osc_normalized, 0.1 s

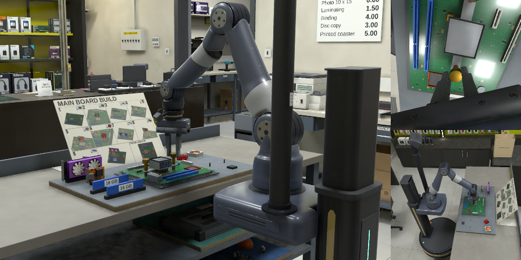R 495 14 93, 0 0 -100, 88 47 0, 23. Base. Camera -766 1138 469, 71 -69 -17, -70 -72 0

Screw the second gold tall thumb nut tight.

[0.000, 0.000, 0.000, 0.000, 0.000, -0.312, 0.70, 0.000, 0.000, 0.000]
